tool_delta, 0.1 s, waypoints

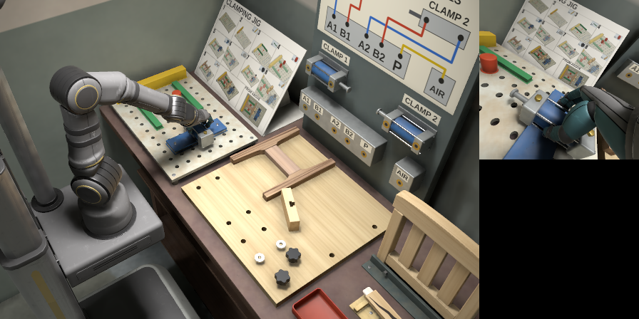R -136 1002 1125, -19 95 26, 83 2 56, 33, tips 13 16 105, 18 61 105, 4 62 105. Base. Camera 1078, 0 71 70, 100 0 0

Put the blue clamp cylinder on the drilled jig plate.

R498500507500500500486t504533488i499479493m500489497 B500500500
